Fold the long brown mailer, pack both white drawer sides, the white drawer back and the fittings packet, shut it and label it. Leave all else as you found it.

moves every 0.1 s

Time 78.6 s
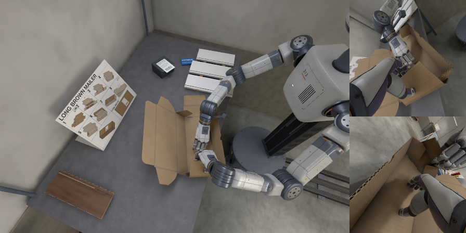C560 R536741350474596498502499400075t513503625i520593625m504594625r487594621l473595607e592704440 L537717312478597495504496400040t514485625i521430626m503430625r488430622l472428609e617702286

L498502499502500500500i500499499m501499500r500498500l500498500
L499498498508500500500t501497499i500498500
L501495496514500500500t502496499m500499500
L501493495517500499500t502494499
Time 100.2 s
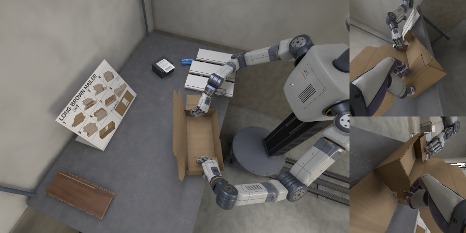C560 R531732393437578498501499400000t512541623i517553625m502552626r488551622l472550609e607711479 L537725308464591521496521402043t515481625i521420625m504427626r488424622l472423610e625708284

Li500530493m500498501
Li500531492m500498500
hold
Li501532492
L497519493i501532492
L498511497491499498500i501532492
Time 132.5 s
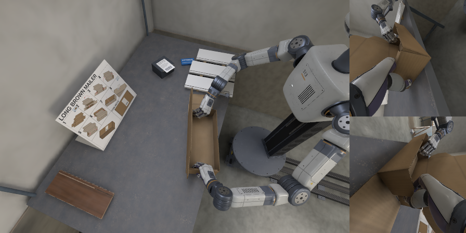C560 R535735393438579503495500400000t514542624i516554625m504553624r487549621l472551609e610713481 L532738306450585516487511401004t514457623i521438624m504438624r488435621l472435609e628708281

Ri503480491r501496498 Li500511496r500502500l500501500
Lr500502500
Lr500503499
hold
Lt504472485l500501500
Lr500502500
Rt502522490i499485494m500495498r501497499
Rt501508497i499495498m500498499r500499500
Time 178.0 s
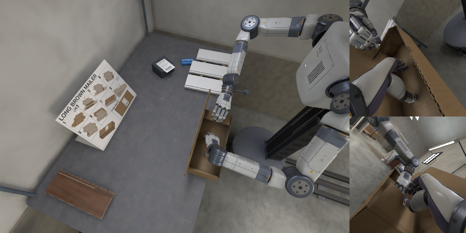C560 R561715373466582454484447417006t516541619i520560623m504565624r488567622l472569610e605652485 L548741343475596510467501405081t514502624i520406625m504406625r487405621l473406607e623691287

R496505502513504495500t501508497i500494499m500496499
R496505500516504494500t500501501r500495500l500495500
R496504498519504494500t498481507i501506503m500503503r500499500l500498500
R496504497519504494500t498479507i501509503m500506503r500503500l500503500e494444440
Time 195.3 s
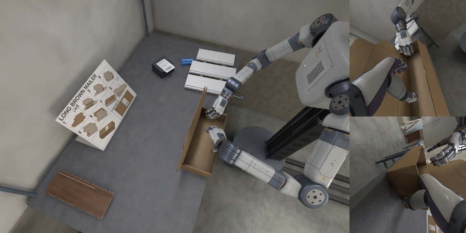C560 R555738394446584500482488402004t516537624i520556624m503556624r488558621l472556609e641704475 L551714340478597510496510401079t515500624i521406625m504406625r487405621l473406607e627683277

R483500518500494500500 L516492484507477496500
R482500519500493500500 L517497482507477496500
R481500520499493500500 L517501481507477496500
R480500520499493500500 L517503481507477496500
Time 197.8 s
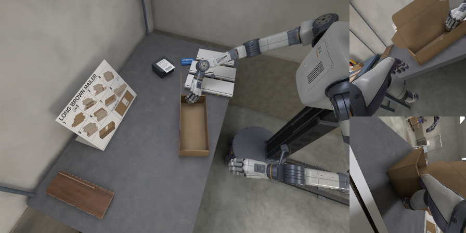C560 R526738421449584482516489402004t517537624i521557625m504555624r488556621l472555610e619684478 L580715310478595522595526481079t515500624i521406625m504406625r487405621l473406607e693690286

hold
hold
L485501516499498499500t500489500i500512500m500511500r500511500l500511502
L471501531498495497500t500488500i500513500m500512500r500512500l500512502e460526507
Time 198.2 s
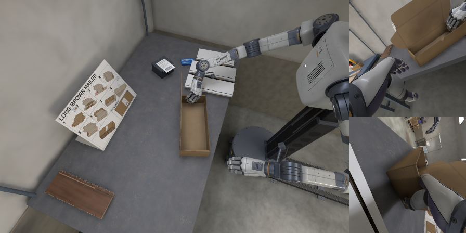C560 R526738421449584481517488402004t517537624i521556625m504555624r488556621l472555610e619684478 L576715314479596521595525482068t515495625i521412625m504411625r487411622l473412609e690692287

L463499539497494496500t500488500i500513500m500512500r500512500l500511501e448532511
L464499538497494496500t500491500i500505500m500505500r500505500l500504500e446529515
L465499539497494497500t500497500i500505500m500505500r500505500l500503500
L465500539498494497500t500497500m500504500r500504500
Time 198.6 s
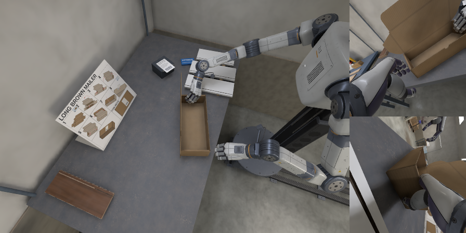C560 R526738421449584481517488402004t517537624i521556625m504555624r488556621l472555610e619685478 L561715330483597515598519490049t515486624i521422625m504421625r487420622l473420609e668704293

L467501539498495496500t500500499i500501500m500501500
L468503540497495496500t500491499i499504500m500502500
L475509541498496498500t500497500i500502500m500501500
L483517540499498499500t500492500i500505500m500504500
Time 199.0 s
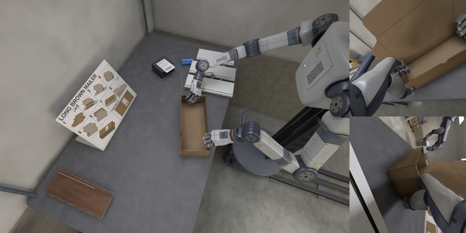C560 R526738421449584481517488402004t517537624i521556625m504555624r488556621l472555610e619685478 L550718346487598511599514496041t515480624i521425625m504423625r487422622l473420609e648710305

Rt498519493m501493497r500499500l501499499 L492532528t500503500i500498500m500501500
L499540513t500503500
L507531503
R501499500 L512512500m500499500
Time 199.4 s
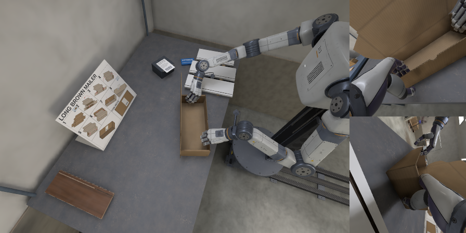C560 R526738421449584481517488402004t516537624i521556625m505555624r488556621l472555609e619685478 L550731352487599511599514496044t515482624i521423625m504424625r487422622l473420609e650713311

R504499502 L514501502500499501500
R509500504500499500500 L515500504
R513500505500498500500 L517500506500498500500
R515500506 L519500507
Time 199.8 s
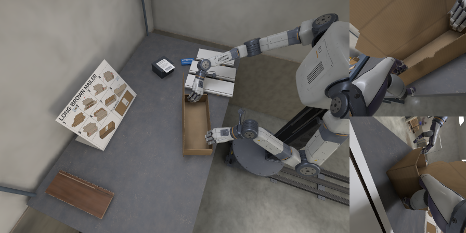C560 R530738422450584480518488402004t516537624i521556625m505555624r488555621l472555609e621685481 L556731353486598511599514498045t515483624i521423625m504423625r487422622l473420609e657714312

R516500505499498500500 L521500508500498500500
R516500506499497500500 L522500508500497500500
R516500506500497500500 L522500508
R515500506500497500500 L521500508500498500500
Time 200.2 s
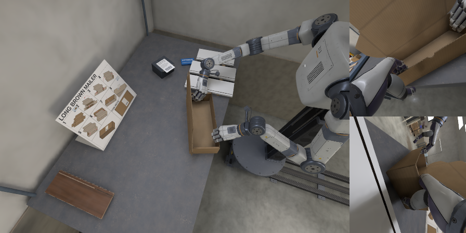C560 R537738425450584479522488403004t517537624i521556625m505555624r488555621l472555609e626687486 L565731357486598510599514501045t515483624i521423625m504423625r487422622l473420609e665714315

R513500505 L517500507500498500500
R511500504499498500500 L514500506
R506500503 L508500503500499499500
R502499501
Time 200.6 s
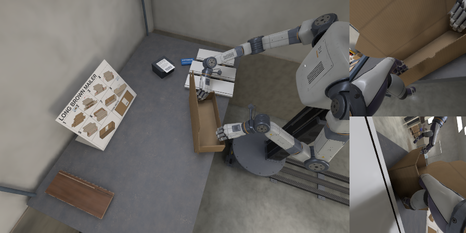C560 R540738426451584477524488404004t516537624i521556625m505555624r488556621l472555609e629688490 L570731359486598510599514503045t515483624i521423625m504423625r487422622l473420609e671714317

R500499499500500500500
hold
Rr500498499l501500500
hold
R500500500t499515495i499491496m500495497r500499500 L500499500
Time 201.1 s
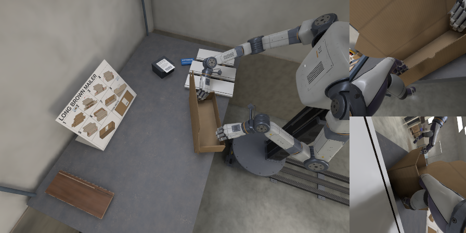C560 R540738426451584478524488404004t516537624i521556625m505555624r487555621l473556609e629688490 L570731359486598510599514503045t515483624i521423625m504423625r487422622l473420609e670714317

Rt500505499i500497499m500498499l500499500 L497493500
Rt500499500i500501500m500501500r500501500l499501500 L494484499
Rt500497500i500503500m500503500r500504500l500502500 L496469494
Rt499495500i500505500m500505500l500501499 L501460486500501500500
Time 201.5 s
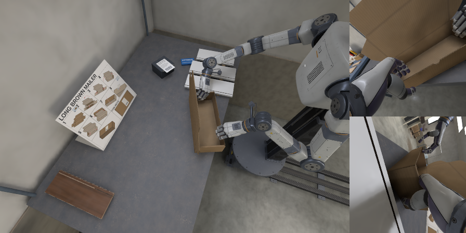C560 R540738426451584477524488404010t517534625i521559625m505558625r487557621l473557609e629688490 L569721357486598510599514503045t515483624i521423625m504423625r487422622l473420609e666715317

Rt499486499i500514500m500515500r500511500l500515500 L508470470501504502500
R500496500t499487500i500514501l500515500 L511486454502507503500
R501478500t499492500i500509501m499510501r500510500e499491511 L514496444502508504500
R503460500501501500500i500502500r500507501l500507500e498484517 L514499444503508504500
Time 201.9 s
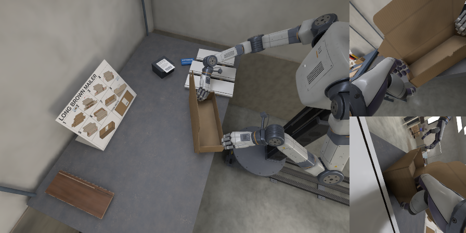C560 R540732426451584478523488404036t516521624i521572626m504572625r487569621l473572609e629687491 L573716338483597514598518494045t515483624i521423625m504423625r487422622l473420609e672708301

R506459502501503497500e499483518 L514500445503508504500
R508469504501505494500l500502500 L513499446503508504500
R509475505501506492500r500501500 L513499445503509504500
R509476505501506492500 L512499447503508504500
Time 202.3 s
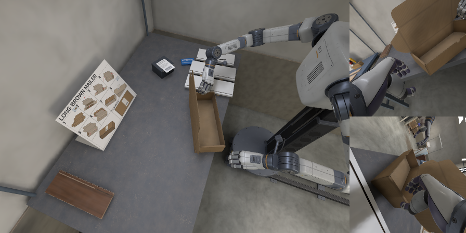C560 R544719428456588482515488402035t515522624i521571625m504572625r487572622l472574609e629680498 L578715316480596521596524483045t515483624i521423625m504423625r487422622l473420609e689689283

R510484507501506492500 L507499466
R510491511502506492500 L502500487501501501500
R510497513502506492500
R509498512501506492500
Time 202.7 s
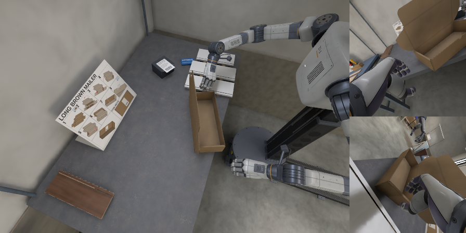C560 R549715432465593488505489401035t515522624i521571625m504572626r487572622l473574609e630677502 L579715310478595522595526481045t515483624i521423625m504423625r487422622l473420609e693682279

R506498507
L501500500
hold
hold
Ri500501500
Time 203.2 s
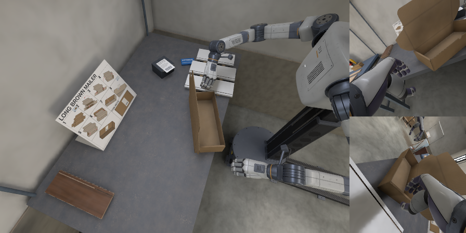C560 R550715433468594489503489401035t515522624i521571625m504572625r487572622l473574609e631676504 L580715310478595522595526481045t515483624i521423625m504423625r487422622l473420609e693682279

Rt499493501i500510500m500504500r500501500
Rt498475500i500524498m500519499r500511500l499504500
Rt498459494i500542491m500537494r500528498l498517498
Rt500455485i500545484m500544488r500547488l497532491
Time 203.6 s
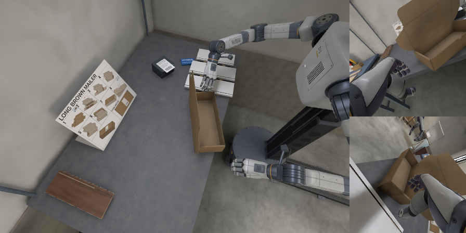C560 R550715433468594489503489401096t514491623i521604621m504599623r487591622l471585608e631676504 L580715310478595522595526481045t515483624i521423625m504423625r487422622l473420609e693682279

Rt500465482m500537485r500544484l496540480
Rt500481487i500518489r500528487l498533477
Rt501492493i500507495m500512493r500512493l500519483
Rt501497497r500506496l501508491
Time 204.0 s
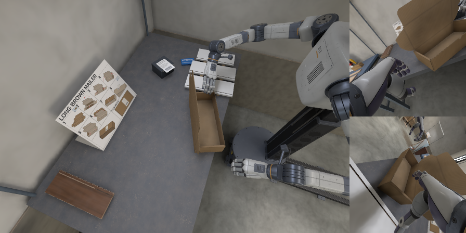C560 R550715433468594489503489401096t514464608i521629607m504629609r487628607l469624585e631676504 L580715310478595522595526481045t515483624i521423625m504423625r487422622l473420609e693682279

R501500501501501499500t501503502i500494505m500495505r500495505l503496505
R506500510501504494500t500512510i500488510m500488510r500488509l503491509
R512500519502508490500t500512509i500488509m500487509r500488510l502491510
R515499524502510488500t500510507i500495504m500494504r500494504
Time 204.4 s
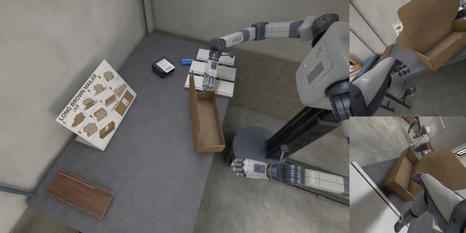C560 R553715438476597493494491401096t515474616i521618616m504618618r487618615l472615595e632675506 L579715310478595522595526481045t515483624i521423625m504423625r487422622l473420609e693682279

R516500524503510487500t500503503m500499500r500497502l500498502
R515504524503510487500t500499499i500497501m500499500
R513509521502510487500t500494496i500497503m500498502e507493510
R509518516502509488500t500499498i500497502
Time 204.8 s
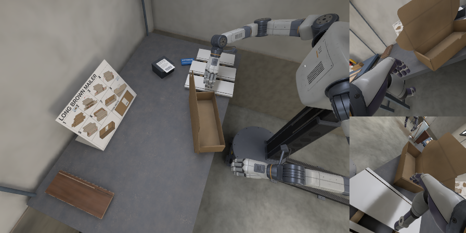C560 R560718448493600498479497402096t515473615i521616618m504617619r487616616l472613596e636672511 L580715310478595522595526481045t515483624i521423625m504423625r487422622l473420609e693682279

R506525512502507491500t500504502i500501500m500501500
R504532505501504495500t500512505i500495501m500497500
R501531502t500501501i500499500m500499500
R500521500t500502501i500499501
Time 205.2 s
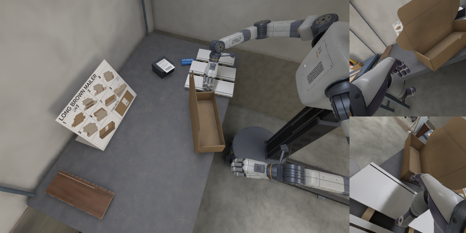C560 R561730450500600500474500403096t515480618i521613619m504615619r487616616l472613596e637675509 L580715310478595522595526481045t515483624i521423625m504423625r487422622l473420609e693682279

Rt500505502i500497502m500499501
Rt500499500i500502499m500501500
Ri500502499
R500501500t500494497i500505497m500503498r500502499l500502498
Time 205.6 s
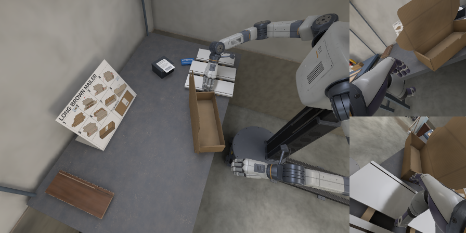C560 R561730450500600500474500403096t515479619i521615618m504616620r487616616l472613596e638676509 L580715310478595522595526481045t515483624i521423625m504423625r487422622l473420609e693682279

R501506502t498496498
R502511504
R502513503t501499499
R500513501
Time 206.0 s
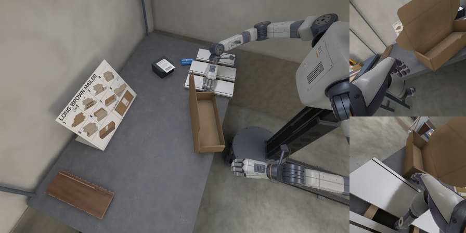C560 R562735451500600500474499403096t514477617i521617617m504618618r487618615l472613596e639677509 L580715310478595522595526481045t515483624i521423625m504423625r487422622l473420609e693682279

R500513500
R500512500
hold
R500502500
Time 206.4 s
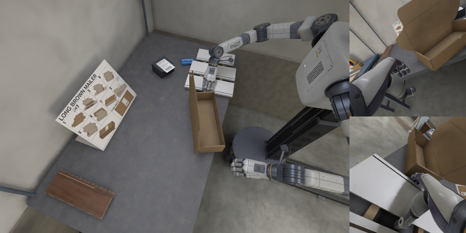C560 R562739451500600500474499403096t516477616i521617617m504618618r487618615l472613596e639679507 L580715310478595522595526481045t515483624i521423625m504423625r487422622l473420609e693682279

hold
Rt500508505i500490506m500490506r500495503l499493505
Rt500505503i500499500m500499500l499497502
Rt500513504i500494502m500498500r500495503l500498501
Rt500497499i500501500m500496503r500495503l500499500
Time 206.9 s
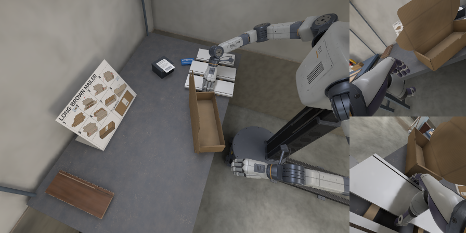C560 R562739451500600500474500403096t515482620i521613619m504614620r487613618l472606601e639679508 L580715310478595522595526481045t515483624i521423625m504423625r487422622l473420609e693682279

Rt500495498i500503499m500497503r500495503
Rt500493497i500504498m500497503r500499500
Rt500506502i500495502m500498500r500498501l499501499
Rt500521506i500487505m500494501r500497501l499503498
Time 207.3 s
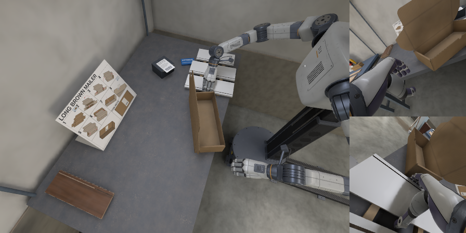C560 R562739451500600500474499403096t515479618i521615618m504611623r487611619l473602603e639679507 L580715310478595522595526481045t515483624i521423625m504423625r487422622l473420609e693682279

Rt500533507i499481507m500491502r500496501l499502499
Rt500531505i499483505m500490502r500494502
R500499500i499483505m500489502
R500495500
